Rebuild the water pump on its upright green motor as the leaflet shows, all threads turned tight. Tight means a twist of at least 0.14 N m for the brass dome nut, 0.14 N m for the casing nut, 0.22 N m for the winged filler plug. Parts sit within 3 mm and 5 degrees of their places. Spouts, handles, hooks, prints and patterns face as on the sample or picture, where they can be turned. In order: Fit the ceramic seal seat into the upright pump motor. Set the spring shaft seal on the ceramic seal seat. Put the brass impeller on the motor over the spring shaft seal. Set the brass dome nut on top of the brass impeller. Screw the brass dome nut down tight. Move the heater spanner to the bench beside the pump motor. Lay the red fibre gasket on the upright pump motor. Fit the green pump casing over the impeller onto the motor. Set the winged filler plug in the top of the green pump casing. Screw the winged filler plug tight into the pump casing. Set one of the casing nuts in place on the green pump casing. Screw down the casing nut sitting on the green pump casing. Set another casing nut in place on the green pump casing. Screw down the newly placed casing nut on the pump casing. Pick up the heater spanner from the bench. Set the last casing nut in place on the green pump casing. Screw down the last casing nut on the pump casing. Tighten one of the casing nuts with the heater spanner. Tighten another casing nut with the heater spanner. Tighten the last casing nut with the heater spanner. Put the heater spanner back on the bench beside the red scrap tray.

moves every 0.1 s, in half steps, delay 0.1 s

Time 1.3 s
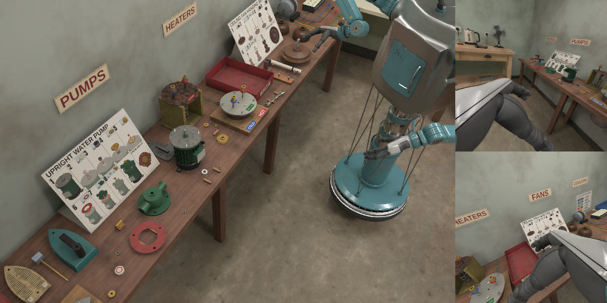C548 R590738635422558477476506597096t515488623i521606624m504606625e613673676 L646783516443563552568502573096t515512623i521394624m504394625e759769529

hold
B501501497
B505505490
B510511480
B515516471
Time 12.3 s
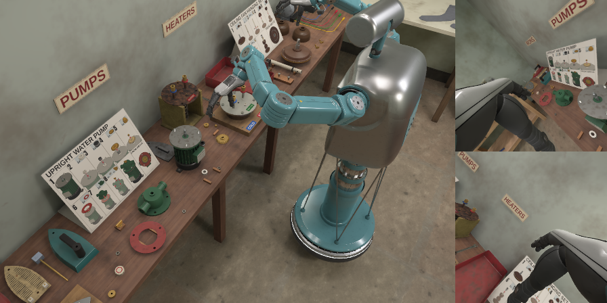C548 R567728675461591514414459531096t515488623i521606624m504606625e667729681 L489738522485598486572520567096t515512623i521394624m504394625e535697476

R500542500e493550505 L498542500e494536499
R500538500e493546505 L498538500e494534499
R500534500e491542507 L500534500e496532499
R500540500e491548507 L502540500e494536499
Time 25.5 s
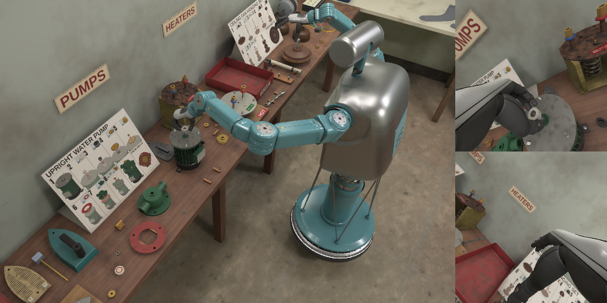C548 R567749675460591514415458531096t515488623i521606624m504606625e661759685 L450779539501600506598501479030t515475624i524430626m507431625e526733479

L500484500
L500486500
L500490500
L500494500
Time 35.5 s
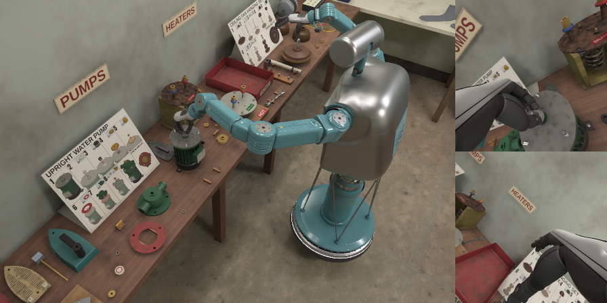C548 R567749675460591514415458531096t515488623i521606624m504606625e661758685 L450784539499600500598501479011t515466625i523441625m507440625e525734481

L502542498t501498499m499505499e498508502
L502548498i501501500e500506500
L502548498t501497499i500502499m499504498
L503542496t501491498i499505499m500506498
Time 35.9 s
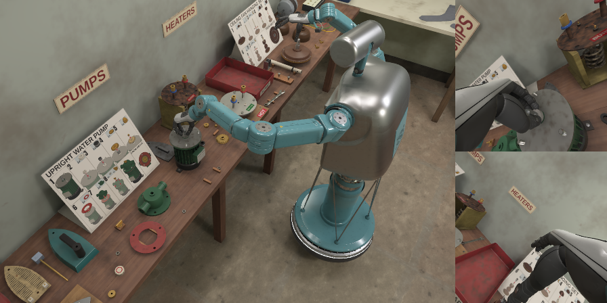C548 R568749675460591514415458531096t515488623i521606624m504606625e661758685 L450787539499600500598501479011t515466624i524440626m506439626e525735481

L503534496t502486496i498507497m500509496
Lt503484495i498509497m500510496
Lt503484495
L503532496t502488496i499506498m500508497
L501522496t501496499i500502499m500503499
L500510498t500501500i500499500m500499500
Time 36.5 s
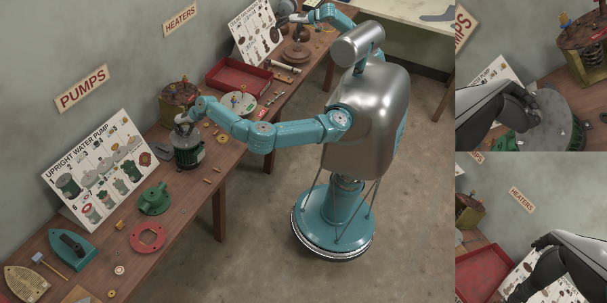C548 R568749675460591514415458531096t515488623i521606624m504606625e661758685 L450787539499600500598501479010t514465623i524441625m506438626e525735481

L500500498t500502500i500499500
L502490498t500503500i499498500m500498500
L502470498t500503500m500498500
L503454505t500503500i500498500m500498500
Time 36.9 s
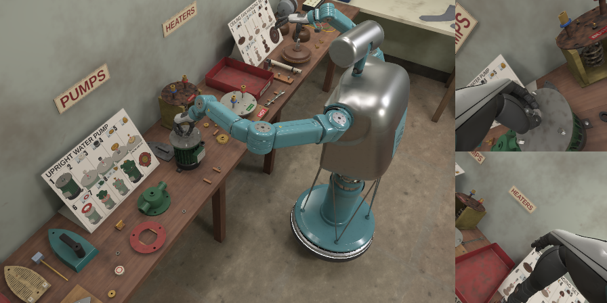C548 R567749675460591514415458531096t515488623i521606624m504606625e661758685 L450787539500600499598500479014t515466623i524438625m507436626e525735481

L512448524500502500500t500509501i500491500m500493500
L526450551500504500500
L542462580500506500500e493472533
L549486595500508500500e491476543
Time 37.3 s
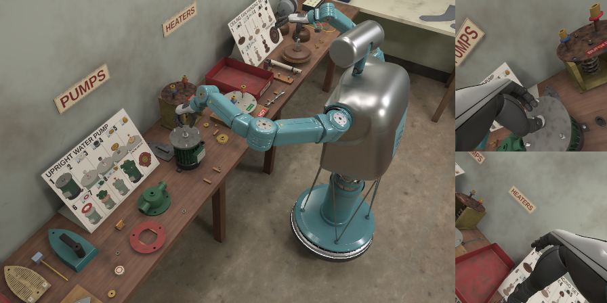C548 R567748675460591514415458531096t515488623i521606624m504606625e661758685 L453776544500600500597500478028t514474624i523432625m507431626e525731483

L546528589500510500500t501502500
L537568571500512500500
L523600542500510500500
L511614520500508500500
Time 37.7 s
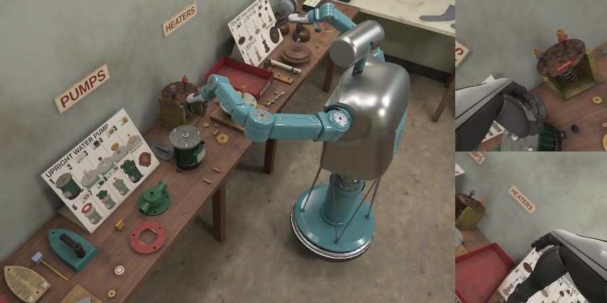C548 R567749675460591514415458531096t515488623i521606624m504606625e661758685 L463781562500600500596500471033t515477624i523429625m507429626e522730491

L503620507500508500500e493544505
L500616500500508498500e492542511
L500598498500506500500e494538509
L500578498502506500500e497532504
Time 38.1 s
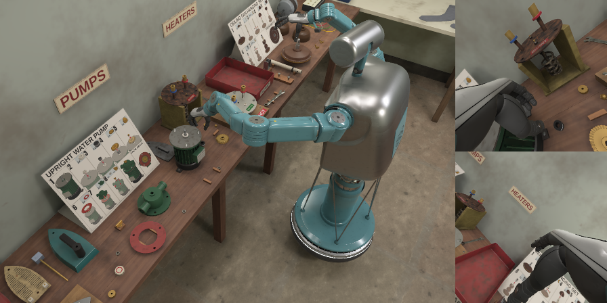C548 R567749675460591514415458531096t515488623i521606624m504606625e661758685 L464805565500600499594500465033t515477624i523429625m507429626e520739494

L500546500e497522506
L500524500500502500500
hold
L500502500
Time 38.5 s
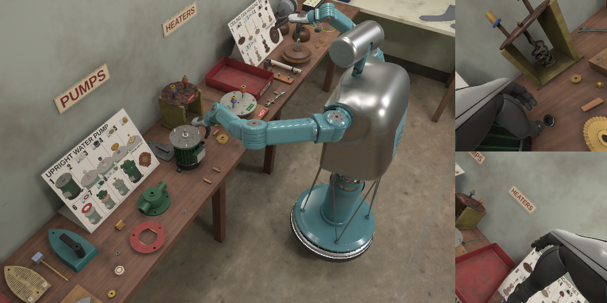C548 R567749675460591514415458531096t515488623i521606624m504606625e661758685 L464817565500600500593500463033t515477624i523429625m507429626e520744495

hold
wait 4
L502520502500486500500
L502540502500476500500
L502552502500476500500
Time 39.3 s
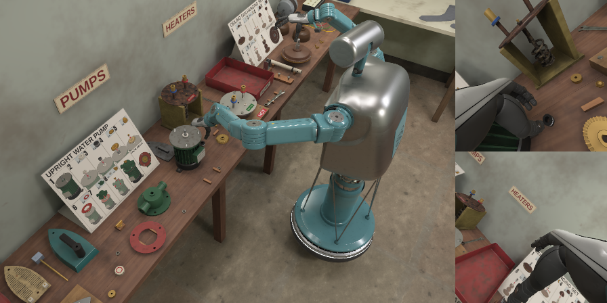C548 R567749675460591514415458531096t515488623i521606624m504606625e661758685 L464818565500600500594500466033t515477624i523429625m507429626e520745496

L502550500502482500500
L502540500500490500500
L500528500
L500514500
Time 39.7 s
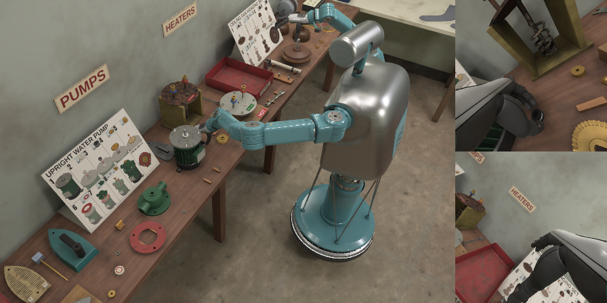C548 R567749675460591514415458531096t515488623i521606624m504606625e661758685 L465829565500600500598500479033t515477624i523429625m507429626e519751500

hold
hold
Lt500498500i501502500m500503500
L502506500500500500500t500496500i500504500m500505500
hold
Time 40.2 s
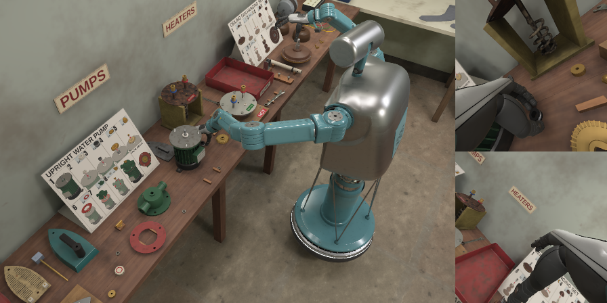C548 R567749675460591514415458531096t515488623i521606624m504606625e661758685 L464829565500600500598500479033t515477624i524429625m506429625e519751500

Li500505500m500505500
Lt501496500i500504500m500505500
Li500504500m500505500
Lt501495500i500505500m500505500
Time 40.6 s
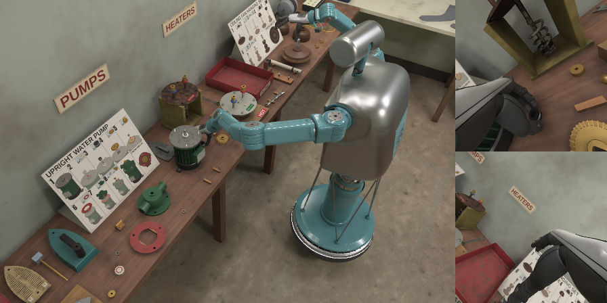C548 R567749675460591514415458531096t515488623i521606624m504606625e661758685 L465829565500600500598500479025t514476624i524435625m506436625e519751500

Li500505500m500505500
Lt501494500i500505500m500505500
Lt501499500i500505500m500500499
L500508498i500505500
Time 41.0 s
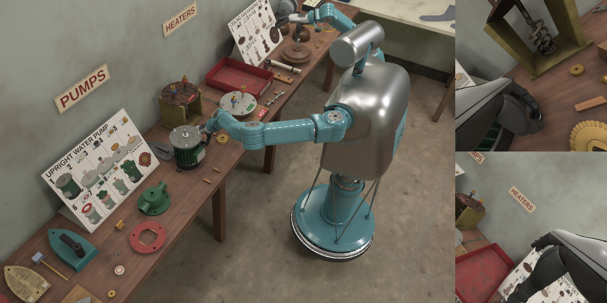C548 R567749675460591514415458531096t515488623i521606624m504606625e661758685 L465829565500600500598500479020t514475625i524441625m507440626e519751500

Li500505500m500499499
Lt501493499i500501499m500504499
Lt501488498i499502498m500505499
Lt501489498
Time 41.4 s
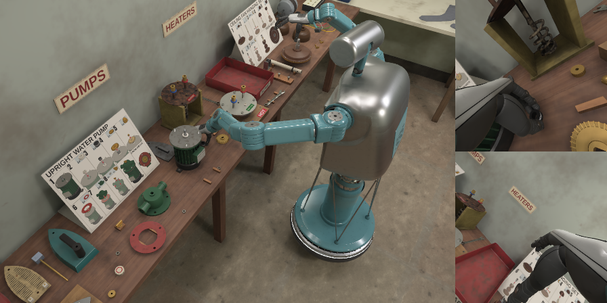C548 R567749675460591514415458531096t515488623i521606624m504606625e661758685 L464829565500600500598501479019t514476625i524444626m507440625e519751500

Li499502499
hold
hold
L498500498
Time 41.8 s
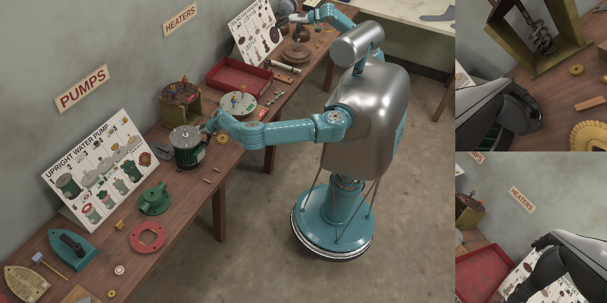C548 R567749675460591514415458531096t515488623i521606624m504606625e661758685 L465829565500600500598500479018t514474625i524443625m507441625e519751500

L498490498
L498472500e501480492
L500452500t501493499e499472494
L500424500e503460484
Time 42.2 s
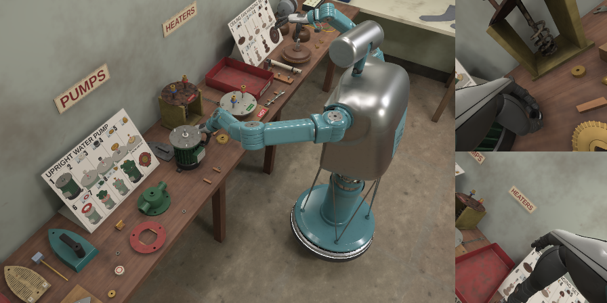C548 R567749675460591514415458531096t515488623i521606624m504606625e661758685 L464827565500600500598500479017t515474625i524442625m507441625e519750500

L500398500i500502500e503452480
L500380500e505446483
L500374498e509444481
L495372491e511446482
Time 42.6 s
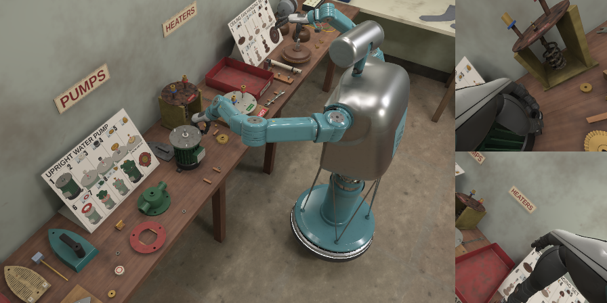C548 R567749675460591514415458531096t515488623i521606624m504606625e661758685 L465807565499600500598501479017t515474625i524442626m507441625e520740496

L491376482e511454484
L478388462e512464478
L465400440e513468468
L453428415
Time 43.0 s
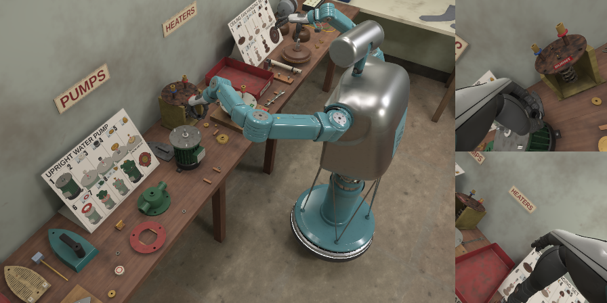C548 R567749675460591514415458531096t515488623i521606624m504606625e661758685 L462780561499600500598501479017t515474625i524442626m507441625e522730491

L447456404
L453492417
L465518440t500492498
L483526469i499503499m499505498
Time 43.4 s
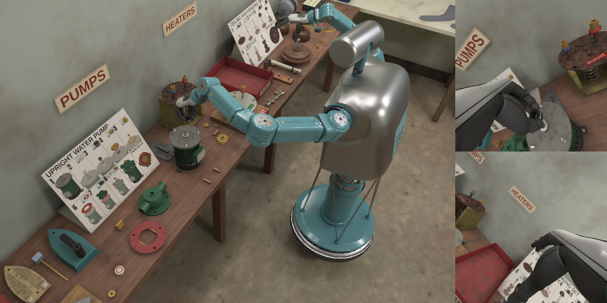C548 R567749675460591514415458531096t515488623i521606624m504606625e661758685 L452770543500600500598500479017t515474625i524442626m507441625e525729484

L493520491t500494499i499502499m499504499
hold
Lm500504498
hold
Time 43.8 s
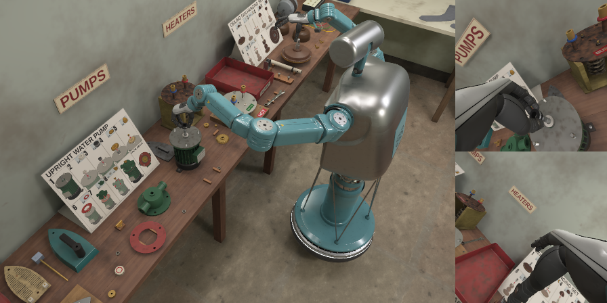C548 R567749675460591514415458531096t515488623i521606624m504606625e661758685 L450774539500600500598500479018t515474625i524442626m506441626e525731482

hold
hold
hold
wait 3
L498512502t499493498
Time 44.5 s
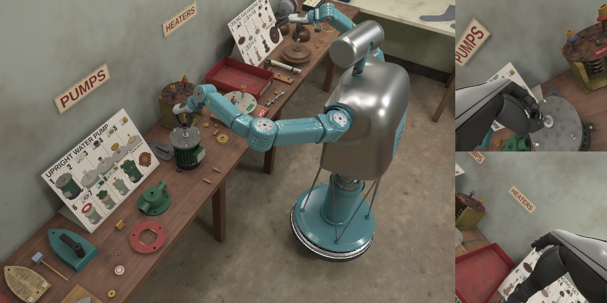C548 R567749675460591514415458531096t515488623i521606624m504606625e661758685 L450774539500600500598500479018t515474625i524442625m506441625e525731482

L496524501500500498500
L498526502
L500520500
L500518500
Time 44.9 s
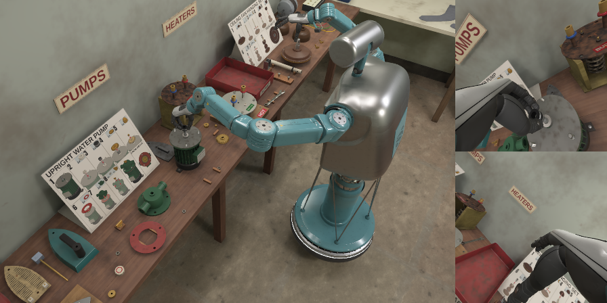C548 R567749675460591514415458531096t515488623i521606624m504606625e661758685 L449778539501600500598499479017t514474625i524442625m506441625e524733482

L500518500
L500512500
hold
hold
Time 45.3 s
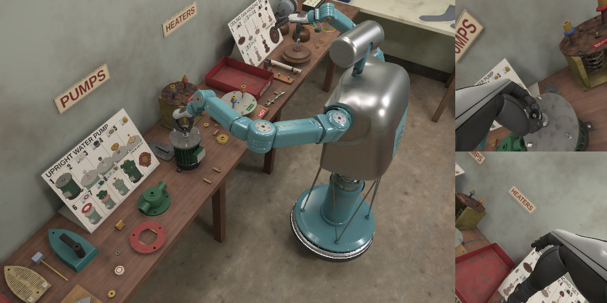C548 R567749675460591514415458531096t515488623i521606624m504606625e661758685 L449781539500600500598500479017t514474624i524442625m506441625e524734482

hold
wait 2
L500502500e502496498
Le500494502
L500502500
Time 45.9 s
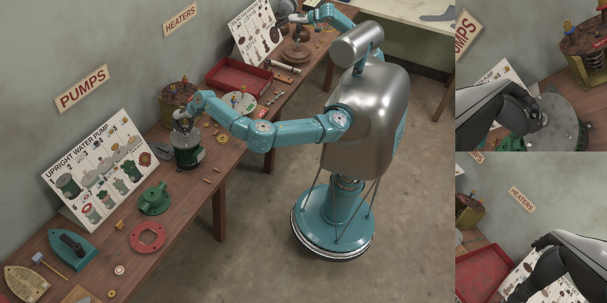C548 R567749675460591514415458531096t515488623i521606624m504606625e661758685 L449781539500600500598500479017t514474624i524442625m506440625e524734482

hold
hold
Lt501487497i499505498m499508497
Lt502478494i498510497m499512495
Lt503470489i498513494m499516492
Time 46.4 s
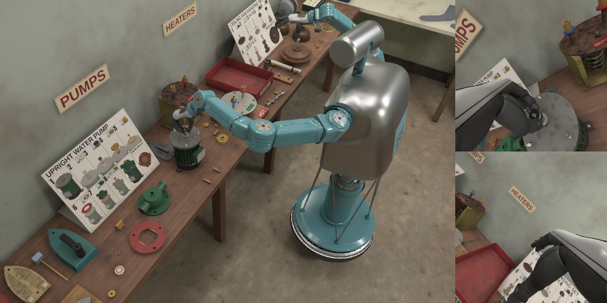C548 R567749675460591514415458531096t515488623i521606624m504606625e661758685 L449781539500600500598500479017t514473624i523443625m506441625e524733482

Lt503470489i498513495
Lt503470489m499516492
hold
hold
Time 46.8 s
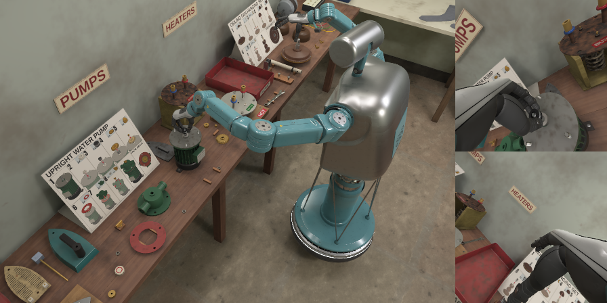C548 R567749675460591514415458531096t515488623i521606624m504606625e661758685 L449781539501600500598500479015t514472624i524444625m506441625e524733482

hold
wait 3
L500504500
L500508500
L500514500
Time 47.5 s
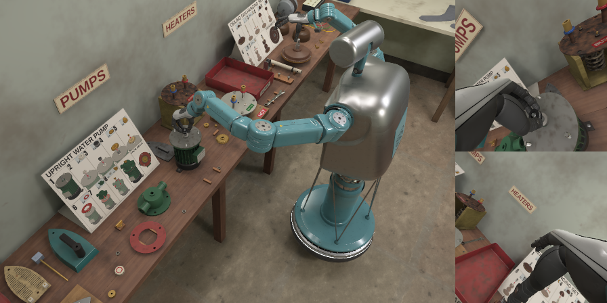C548 R567749675460591514415458531096t515488623i521606624m504606625e661758685 L449782539500600500598500479015t514472624i524444625m506441625e524733482

L500520500
L500526498t504467487i497514494m499518490
L500528498t504463484i496516493m499520489
L500528498t505460482i496518492m500522488
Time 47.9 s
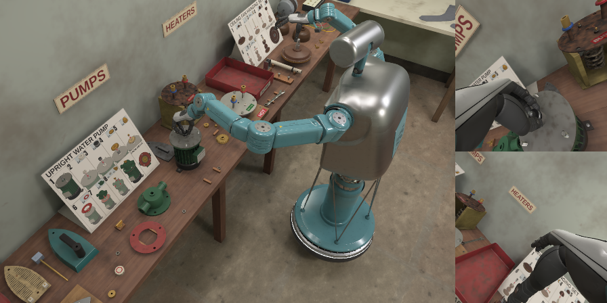C548 R567749675460591514415458531096t515488623i521606624m504606625e661758685 L449785540500600500598500479014t515472624i525444625m503442625e524735482

L498528498t503461482i495516492
L498534498i495515493
L500540498i494512494
Lt504460481i498514493m499519490
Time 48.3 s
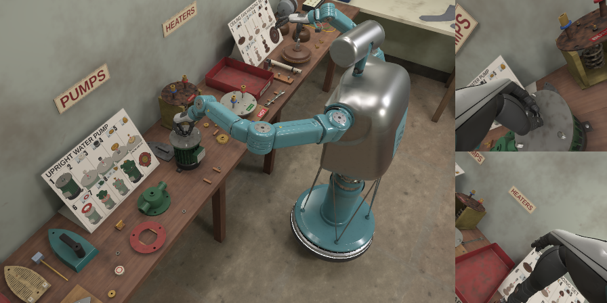C548 R568749675460591514415458531096t515488623i521606624m504606625e661758685 L449787540499600501598501479011t516471624i523448623m506442625e524736482

hold
L499534494
Li495511494
Lt501470488i495509496m497516493
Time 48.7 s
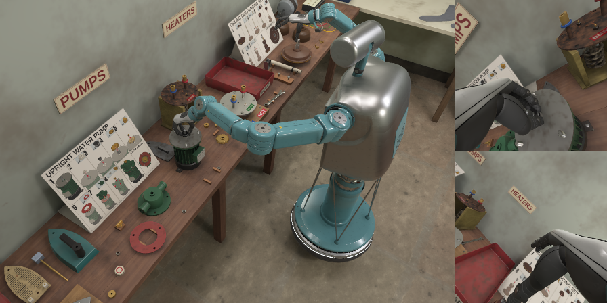C548 R568749675460591514415458531096t515488623i521606624m504606625e661758685 L449787540499600501598501479010t518470624i526450623m508440625e524736482

L499528496t500489497i498502499m499506498
L499522496t500501500i501500500m501500500
L499514496t500501500i501499500m501499500
L501504496t500501500i501498500m501498500
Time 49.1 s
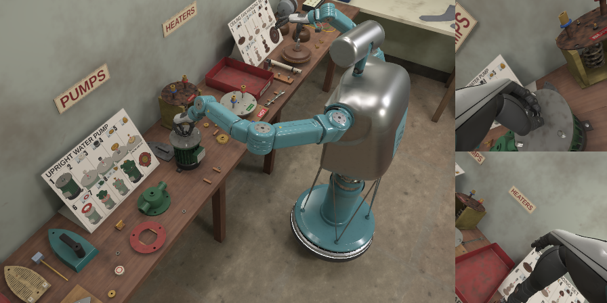C548 R567749675460591514415458531096t515488623i521606624m504606625e661758685 L449788540500600501598500479013t518472624i526449623m508440625e524736482

L503496496t500501500i501497500m500498500
L503488496t499504500i501492500m500494500
L503468496t498510500i499482501m500489500
L506450503t497507500i496479501m498490500e504474501
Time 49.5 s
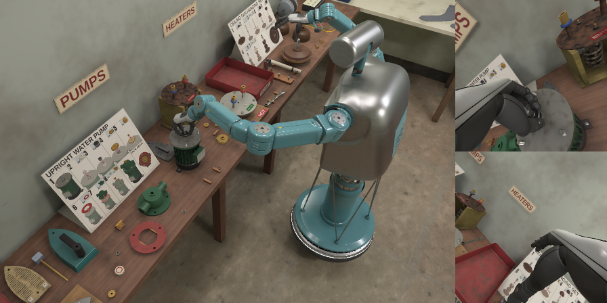C548 R567749675460591514415458531096t515488623i521606624m504606625e661758685 L450786539501600500598499479021t518475624i528443623m508435625e524736482

L529442523t498503500i497484501m498494500
L553444545i497495501m499499500
L577460563t499498500i499502501
L584478569m500501500
